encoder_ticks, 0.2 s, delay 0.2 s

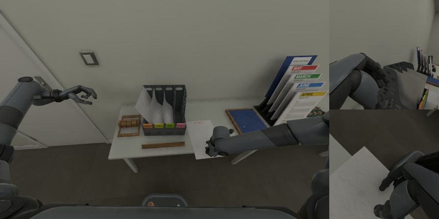R joints 72 70 -124 116 58 -38 -117, 438 -287 38, 58 13 -80, -78 -19 -60, 17, tips 17 24 124, 26 71 125, 6 44 75, -13 40 66. L joints 32 66 -16 53 142 -87 -40, 570 406 331, -16 -80 -57, -81 44 -39, 22, tips 16 -27 123, 25 -66 124, 6 -66 125, -13 -40 66. Torso joints 749. Base. Head 1 48. Camera 130 1 742, 67 1 -74, 1 -100 0
2869,2839,633,3369,2704,1614,714,17,17,24,124,26,71,125,6,44,75,-13,40,66,2416,2794,1870,2652,3667,1061,1596,22,16,-27,123,25,-66,124,6,-66,125,-13,-40,66,749,0,0,2048,2054,2593

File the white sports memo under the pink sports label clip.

2594,2987,695,3448,2076,1659,1049,16,17,23,124,26,69,125,6,43,74,-13,40,66,2423,2790,1868,2640,3662,1056,1595,22,16,-27,123,25,-66,124,6,-66,125,-13,-40,67,748,0,0,2048,2054,2593
